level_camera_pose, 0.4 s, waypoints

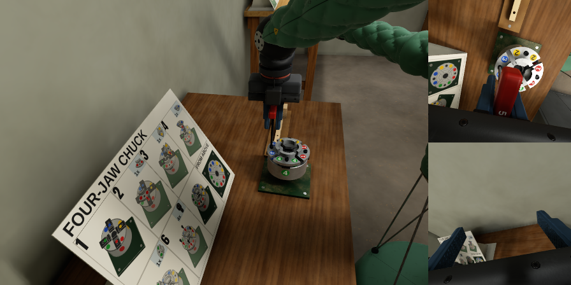R 176 108 997, -94 30 -15, -3 37 93, 110. L 109 417 598, 0 100 1, 97 0 -22, 15. Camera 1416, -5 61 79, 100 8 0
R544527499406530485497537593110 L527604400500600501597500478015

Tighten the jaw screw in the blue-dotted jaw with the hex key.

R544527499406529485497537593110 L527605399500600500597500478000
